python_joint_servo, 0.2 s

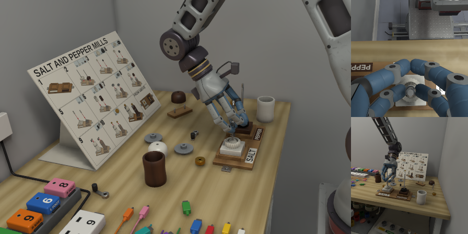R joints 24 27 114 -14 73 -106, 600 -197 952, -58 0 -81, -1 100 1, 0, tips 19 -5 146, 18 8 146, -18 13 147, -18 -12 147. Torso joints 381. Base. Camera 435 616 1376, 34 -83 -44, -93 -36 -6
arm.servo_j([0.410, 0.464, 1.991, -0.242, 1.276, -1.848])
arm.gripper.move(0.000)
arm.move_thumb(0.019, -0.005, 0.146)
arm.move_index(0.018, 0.008, 0.146)
arm.move_middle(-0.018, 0.013, 0.147)
arm.move_ring(-0.018, -0.012, 0.147)
torso.move(0.381)
base.move(0.000, 0.000, 0.000)

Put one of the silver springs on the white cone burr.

arm.servo_j([0.411, 0.481, 2.000, -0.244, 1.247, -1.842])
arm.move_thumb(0.019, -0.005, 0.145)
arm.move_index(0.018, 0.007, 0.145)
arm.move_middle(-0.018, 0.009, 0.145)
arm.move_ring(-0.018, -0.007, 0.145)
